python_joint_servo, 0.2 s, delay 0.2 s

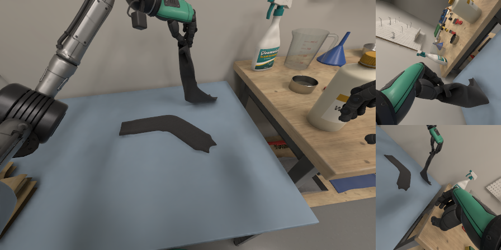R joints 110 99 -72 141 100 -55 12, 411 -213 1032, 21 15 -96, 79 55 26, 30, tips 15 24 124, 21 69 125, 4 69 125, -13 70 122, -28 72 109. L joints 89 38 -43 82 80 -70 -42, 677 151 1079, 50 -4 -86, -33 92 -23, 0, tips 15 -40 124, 21 -51 126, 3 -47 125, -13 -47 121, -28 -49 109. Torso joints 172. Base. Head 14 33. Camera 181 22 1217, 68 20 -71, 24 -97 -5
right.servo_j([1.914, 1.721, -1.251, 2.462, 1.740, -0.961, 0.214])
right.gripper.move(0.030)
right.move_thumb(0.015, 0.024, 0.124)
right.move_index(0.021, 0.069, 0.125)
right.move_middle(0.004, 0.069, 0.125)
right.move_ring(-0.013, 0.070, 0.122)
right.move_little(-0.028, 0.072, 0.109)
left.servo_j([1.554, 0.662, -0.749, 1.426, 1.405, -1.219, -0.733])
left.gripper.move(0.000)
left.move_thumb(0.015, -0.040, 0.124)
left.move_index(0.021, -0.051, 0.126)
left.move_middle(0.003, -0.047, 0.125)
left.move_ring(-0.013, -0.047, 0.121)
left.move_little(-0.028, -0.049, 0.109)
torso.move(0.172)
base.move(0.000, 0.000, 0.000)
head.move(0.244, 0.574)

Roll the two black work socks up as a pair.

right.servo_j([1.914, 1.719, -1.251, 2.462, 1.739, -0.961, 0.216])
right.move_middle(0.004, 0.070, 0.125)
right.move_little(-0.027, 0.073, 0.109)
left.servo_j([1.605, 0.613, -0.747, 1.414, 1.418, -1.260, -0.735])
left.move_thumb(0.022, -0.081, 0.099)
left.move_index(0.019, -0.025, 0.112)
left.move_middle(0.006, -0.035, 0.118)
left.move_little(-0.028, -0.050, 0.109)
